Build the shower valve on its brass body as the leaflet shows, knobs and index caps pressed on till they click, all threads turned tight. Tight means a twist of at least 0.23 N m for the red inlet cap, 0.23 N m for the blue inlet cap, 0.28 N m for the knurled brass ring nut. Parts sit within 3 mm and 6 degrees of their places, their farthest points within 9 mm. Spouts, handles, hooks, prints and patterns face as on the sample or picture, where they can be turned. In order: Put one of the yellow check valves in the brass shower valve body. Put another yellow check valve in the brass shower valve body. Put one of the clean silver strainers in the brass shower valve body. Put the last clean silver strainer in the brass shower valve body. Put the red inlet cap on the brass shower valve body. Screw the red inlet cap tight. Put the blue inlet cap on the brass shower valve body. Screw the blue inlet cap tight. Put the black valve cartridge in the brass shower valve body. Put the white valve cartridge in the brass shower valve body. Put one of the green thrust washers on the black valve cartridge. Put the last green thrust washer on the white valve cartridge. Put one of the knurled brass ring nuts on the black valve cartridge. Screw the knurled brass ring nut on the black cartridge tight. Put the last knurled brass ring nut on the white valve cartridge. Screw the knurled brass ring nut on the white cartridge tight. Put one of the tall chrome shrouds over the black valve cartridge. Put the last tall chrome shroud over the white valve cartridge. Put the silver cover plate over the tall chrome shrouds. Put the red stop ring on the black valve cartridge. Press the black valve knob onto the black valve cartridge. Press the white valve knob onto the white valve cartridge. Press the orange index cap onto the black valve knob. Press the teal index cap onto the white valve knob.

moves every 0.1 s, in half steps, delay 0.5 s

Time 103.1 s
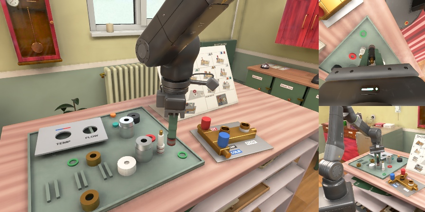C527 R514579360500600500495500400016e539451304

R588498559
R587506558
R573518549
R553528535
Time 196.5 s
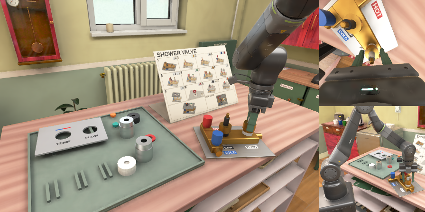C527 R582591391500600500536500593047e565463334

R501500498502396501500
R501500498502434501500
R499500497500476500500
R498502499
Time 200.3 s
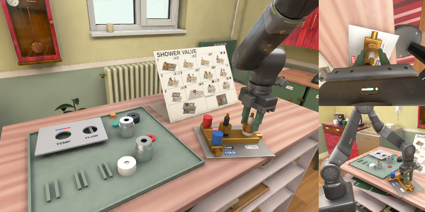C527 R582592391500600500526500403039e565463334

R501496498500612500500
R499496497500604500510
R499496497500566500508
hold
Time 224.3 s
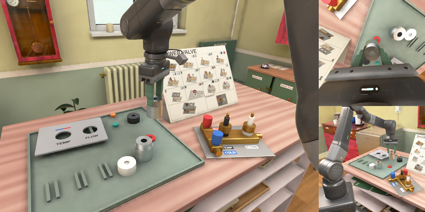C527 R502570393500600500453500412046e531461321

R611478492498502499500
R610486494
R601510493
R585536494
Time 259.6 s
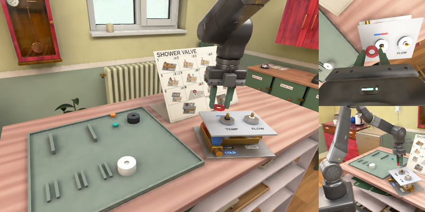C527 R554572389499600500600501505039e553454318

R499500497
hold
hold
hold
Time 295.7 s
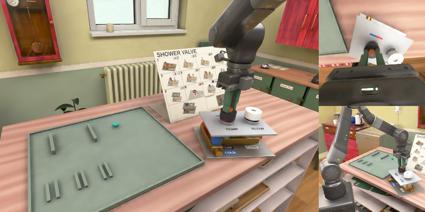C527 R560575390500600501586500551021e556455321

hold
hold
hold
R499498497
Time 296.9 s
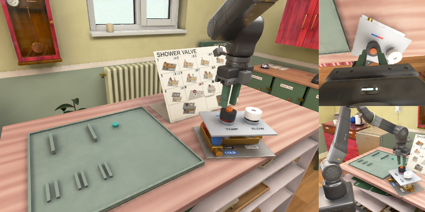C527 R558570390500600500586500551031e556454318

R394526516
R394528516
R394526516
R394526516
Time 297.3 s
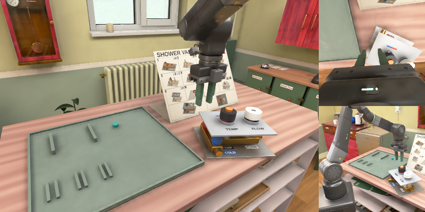C527 R537572394500600500586500551035e547456320

R394526516
R394528516
R395526517
R395528517
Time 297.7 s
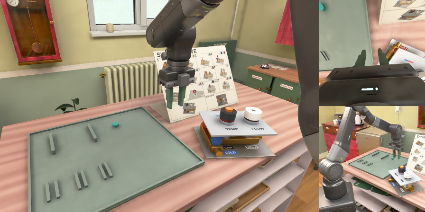C527 R513577398500600500586500551035e536462326

R398532516
R402536514500498500500
R420540512
R441544509
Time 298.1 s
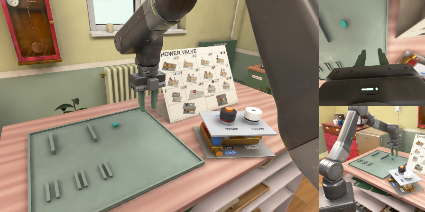C527 R490583402500600500586500551035e522471331

R466538504
R484530502
R496518499
hold
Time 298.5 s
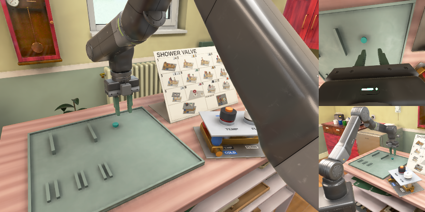C527 R470589405501600500586500552035e509483335

hold
hold
hold
hold
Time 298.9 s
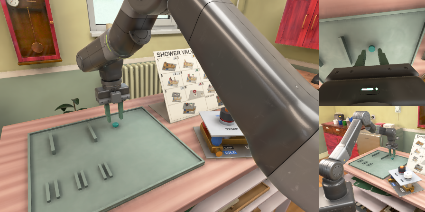C527 R461597407501600500586500552035e503492338

R504498498
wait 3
R503514499
R503526499
R502528497
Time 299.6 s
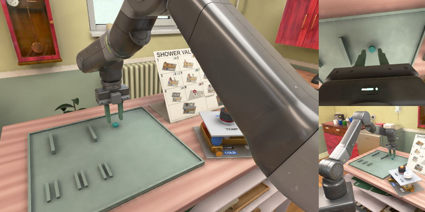C527 R461597406500600500586500552035e503492338

R502518497
R501508498
hold
hold
R501500498500500500465
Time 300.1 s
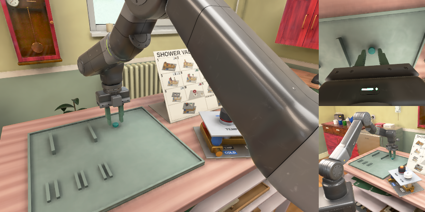C527 R462601407500600500586500552035e502493339

hold
hold
hold
hold
hold
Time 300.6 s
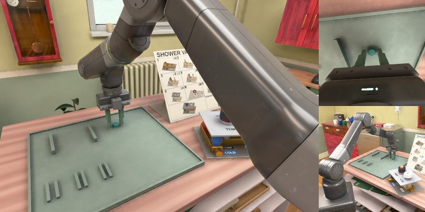C527 R462603407500600500586500552035e502495339

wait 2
R507478497
R515454496
R539440495
R564442490
R587448488
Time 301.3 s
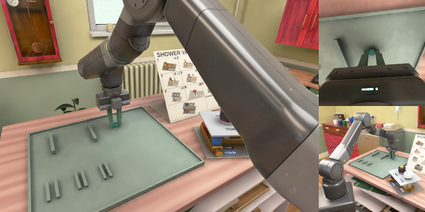C527 R461603407500600500586500552021e502495339

R601456486
R608464486500500500500
R611468485
R611472485
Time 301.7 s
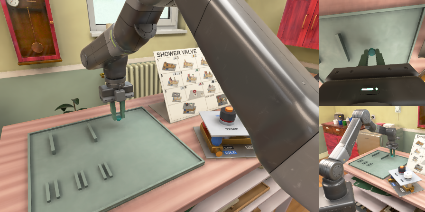C527 R467593406500600500585500552021e505489337

R609472484
R609472484
R611470485
R611472485
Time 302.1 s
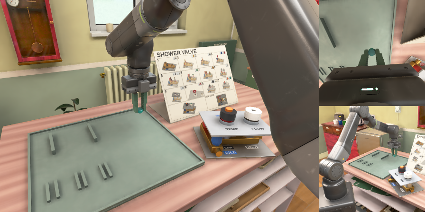C527 R488584403500600500585500552021e518475333

R609472484
R609472484
R611472485
R611472485
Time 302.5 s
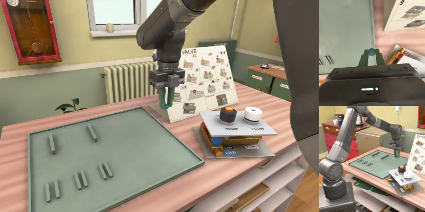C527 R512578400500600500585500552021e531466329

R611472485
R609472484
R609476484
R611486485
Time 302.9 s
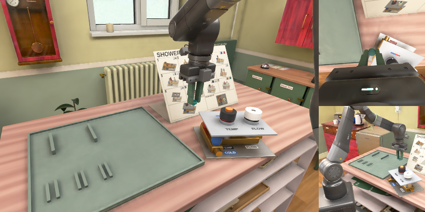C527 R535571397500600500585500552021e544459324

R608496486
R588518487
R562536491
R532540495
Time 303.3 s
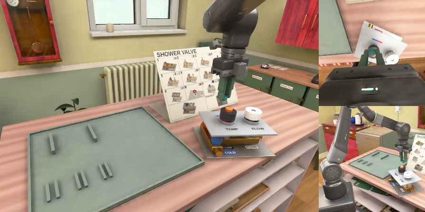C527 R559565394500600500585500552021e555454319

R511532498
R501520498
hold
hold
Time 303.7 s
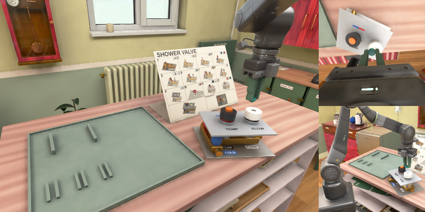C527 R578565392499600500586500552021e563453318

R499500497
hold
hold
hold
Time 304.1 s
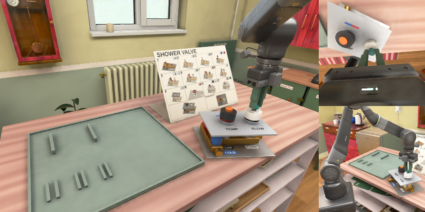C527 R582572391500600500585500552021e565455322

R497502498
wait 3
R499504497
R498506499
R500508500
R501512498
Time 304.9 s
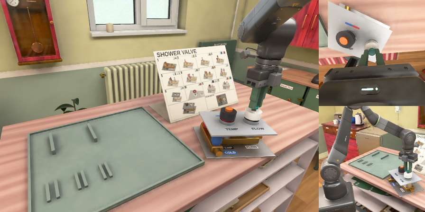C527 R582572391500600500586500552021e565455322

R499516497
R499520497
R499522497
R499528497
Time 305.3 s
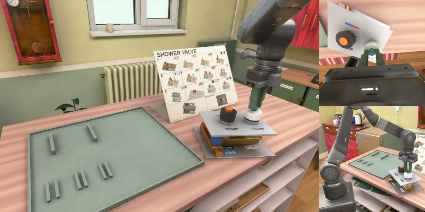C527 R582573391500600500586500552021e565455322

R499532497
R499534497
R499536497
R499538497
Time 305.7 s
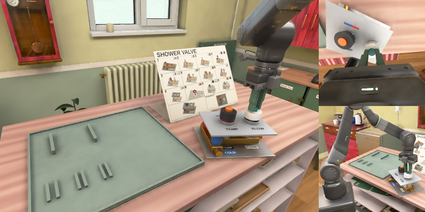C527 R582574391500600500585500552021e565456323

hold
hold
R499524497
R499510497
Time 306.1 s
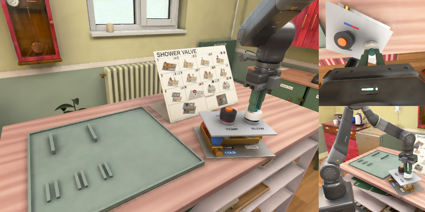C527 R582575391500600501585499552021e565456323

R499504497
R499502497500500500510
R499500497
hold
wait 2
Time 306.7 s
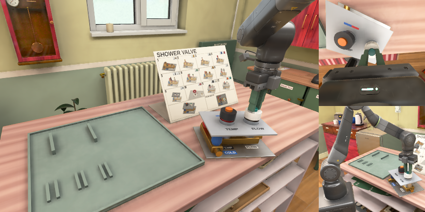C527 R582575391500600500585500552021e565456323

hold
R501498498
R501484498
R499466497
R499450487
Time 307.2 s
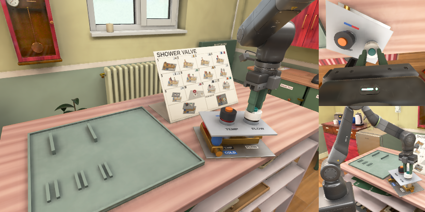C527 R582574391500600500585500552031e565456323

R497442476500500500539
R493444457
R491452441
R491464438
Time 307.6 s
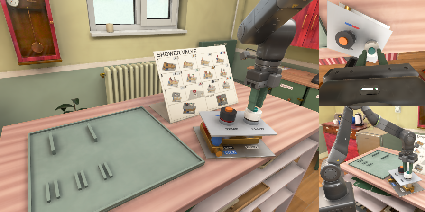C527 R582572391500600500585500552031e565455322

R492476447
R494486462
R498490474
R500496486
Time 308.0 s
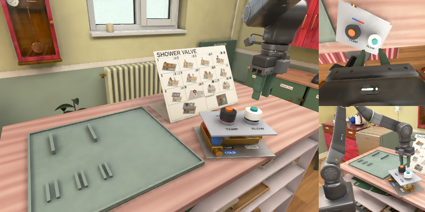C527 R581560385500600501585500552050e564451311

R499500494
hold
hold
hold
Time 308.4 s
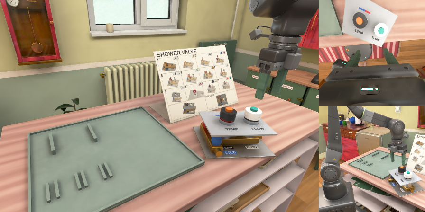C527 R579555376500600501585500552070e564447299

hold
hold
hold
hold
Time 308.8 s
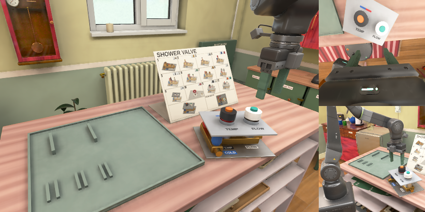C527 R579554374500600500585500552070e564446297

hold
hold
hold
hold
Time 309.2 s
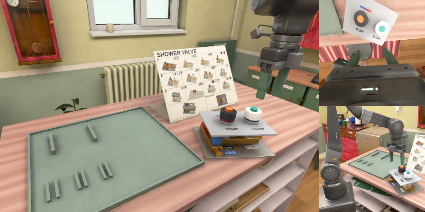C527 R579554374500600500585500552070e564446297

hold
hold
hold
hold
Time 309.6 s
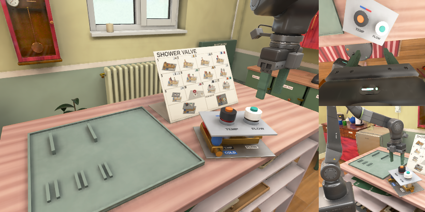C527 R579554374500600500585500552070e564446297

done
